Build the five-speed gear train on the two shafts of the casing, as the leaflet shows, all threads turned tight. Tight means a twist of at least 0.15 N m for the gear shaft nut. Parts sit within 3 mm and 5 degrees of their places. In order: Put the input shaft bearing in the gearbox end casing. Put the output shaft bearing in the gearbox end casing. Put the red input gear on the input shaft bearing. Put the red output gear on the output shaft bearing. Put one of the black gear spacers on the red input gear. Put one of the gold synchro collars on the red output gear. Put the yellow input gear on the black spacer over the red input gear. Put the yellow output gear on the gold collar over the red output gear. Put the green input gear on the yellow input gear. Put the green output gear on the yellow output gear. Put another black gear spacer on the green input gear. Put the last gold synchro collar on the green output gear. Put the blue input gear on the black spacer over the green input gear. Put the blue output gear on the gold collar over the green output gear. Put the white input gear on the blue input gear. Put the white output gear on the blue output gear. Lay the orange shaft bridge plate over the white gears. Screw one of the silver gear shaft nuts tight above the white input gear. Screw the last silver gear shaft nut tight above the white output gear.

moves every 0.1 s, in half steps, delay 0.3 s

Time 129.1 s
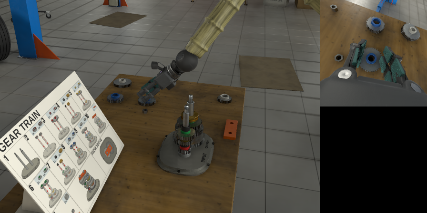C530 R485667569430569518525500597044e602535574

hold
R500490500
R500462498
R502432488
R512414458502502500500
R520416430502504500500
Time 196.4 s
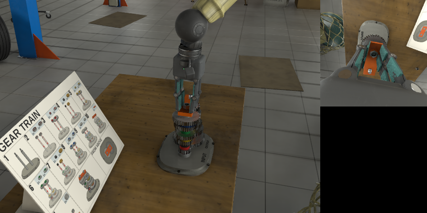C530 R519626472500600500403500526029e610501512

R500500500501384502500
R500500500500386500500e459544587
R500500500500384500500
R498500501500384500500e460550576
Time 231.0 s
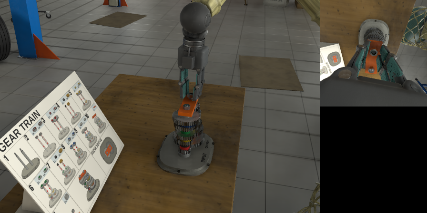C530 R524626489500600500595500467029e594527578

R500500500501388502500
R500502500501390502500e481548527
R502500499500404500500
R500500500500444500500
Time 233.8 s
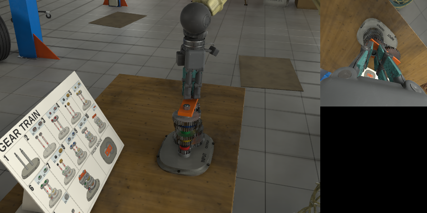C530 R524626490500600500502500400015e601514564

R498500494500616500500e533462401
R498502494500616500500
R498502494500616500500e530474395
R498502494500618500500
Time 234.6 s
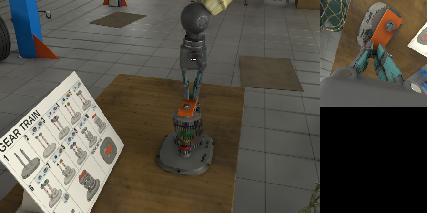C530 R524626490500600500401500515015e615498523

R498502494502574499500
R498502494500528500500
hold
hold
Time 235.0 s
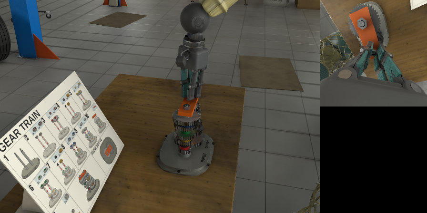C530 R524626490500600500444500583015e620497501

R498502494500500500514
hold
hold
hold
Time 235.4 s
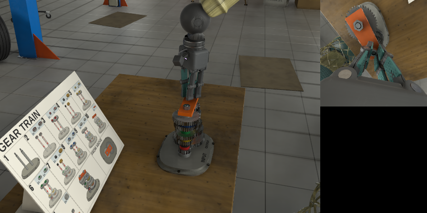C530 R524626490500600500449500586015e621498497

R502500499498476501500
R502500499500430500500
R500500500500396500500e481492597
R500500500500386500500
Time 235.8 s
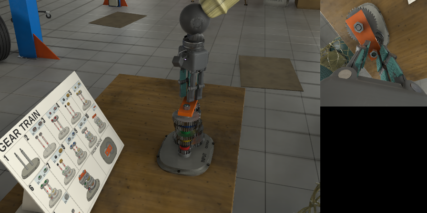C530 R523626489500600500447500585029e620498496

R500498500501384502500e473504614
R500498500501382502500
R500500500500384500500
R500500500500386500500e468526605
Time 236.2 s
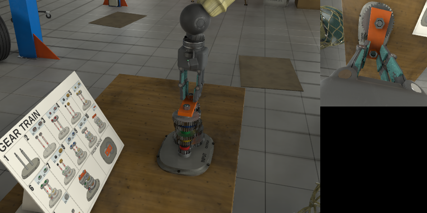C530 R524627489500600500404500526029e617497514

R500500500500384500500
R501500502500384500500e465538600
R500500500500384500500
R500500500500386500500e466548589
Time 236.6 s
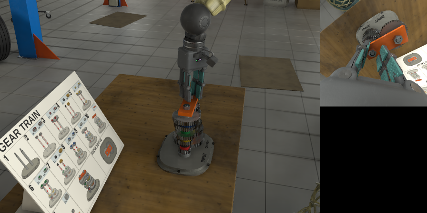C530 R524626489500600500418500443029e610501537

R502500499500386500500
R500500500500384500500e467556579
R500500500501384502500
R500500500501382502500e467560566
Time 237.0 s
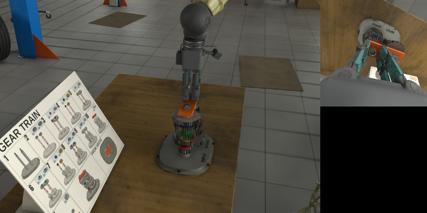C530 R524626489500600500491500400029e603510557

R502500499500382500500
R500500500500384500500e470560553
R500500500500384500500
R501500498500386500500e474556541
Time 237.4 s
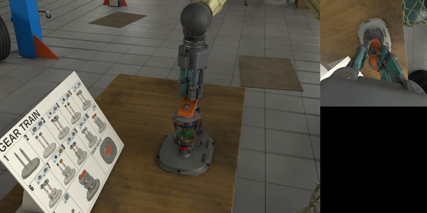C530 R524626489500600500571500429029e596521573

R501500498501388502500
R500502500501390502500e476552532
R500500500500390500500
R500502500500388500500e478548525
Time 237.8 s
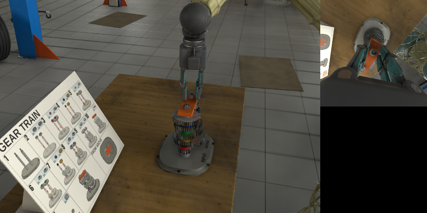C530 R524626489500600500600500507029e591534583

R500500500500400500500
R502500499500440500500
R502500499500480500500
hold
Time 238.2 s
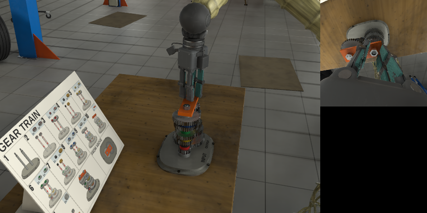C530 R524626489500600500563500578029e586544589

R499500498500500500500
hold
R499500498500500500478
hold
hold
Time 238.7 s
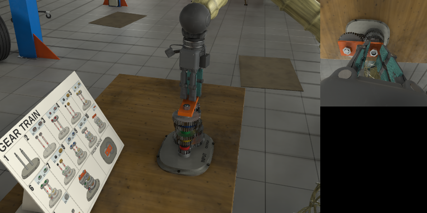C530 R524627489500600500548500588029e585547590

R499498498
R499498498500512500500e501502502
R499498498500552500500
R499498498500590500500e516464483
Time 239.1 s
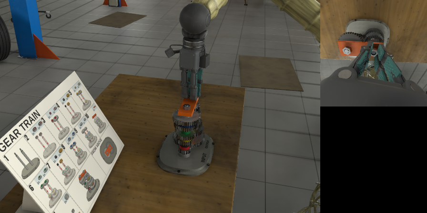C530 R524627489500600500548500588015e585547590

R499498498500608500500
R499498498500612500500e521452473
R499498498500614500500
R499498496500612500500e521450467
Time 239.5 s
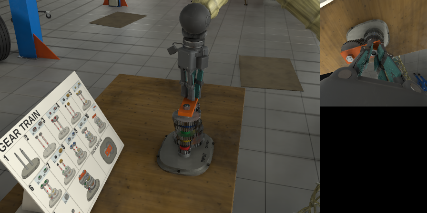C530 R524627489500600500582500558015e586543589

R499498496499612498500
R499498496499614498500e524446455
R499498496500618500500
R499498496500618500500e527442444
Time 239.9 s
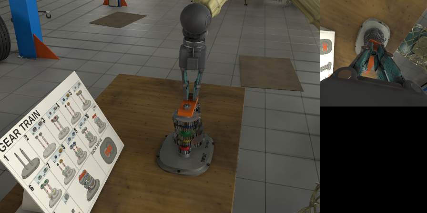C530 R524627490500600500598500478015e591533582

R499498496499616498500
R499498496499616498500e530446433
R499500496500618500500
R498500494500616500500e533448421
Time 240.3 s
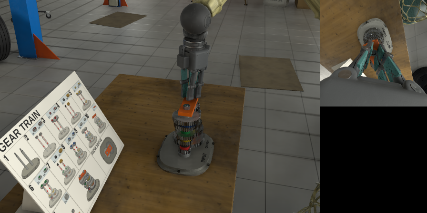C530 R524627490500600500546500411015e597521572

R498500494500616500500
R498500494500616500500e534456409
R498500494500618500500
R498500494500616500500e531466401
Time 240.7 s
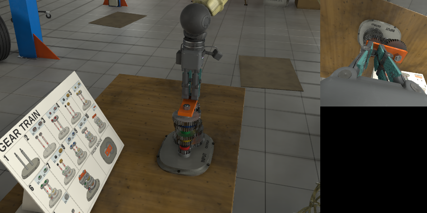C530 R524627490500600500462500408015e603509556

R498500494500616500500
R498500494500616500500
R498500494500616500500e529484392
R498500494500616500500
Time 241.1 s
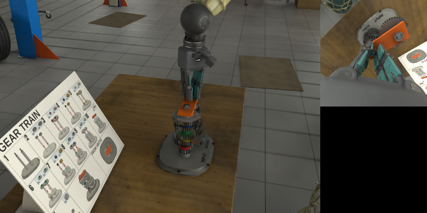C530 R524627490500600500404500470015e611501537

R498502494500618500500
R498502494500614500500e522506389
R498502494500578500500
R498502494500530500500
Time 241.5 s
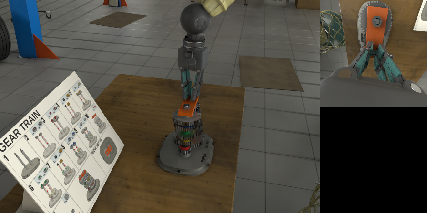C530 R524627490500600500416500554015e617497514

hold
hold
R498502494500500500514
hold
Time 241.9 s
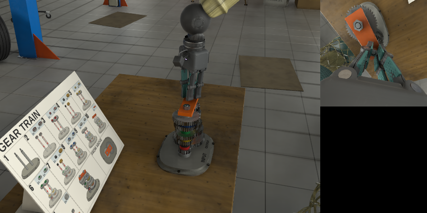C530 R524627490500600500449500586015e620498498

hold
hold
R502498499498480501500
R502498499500436500500
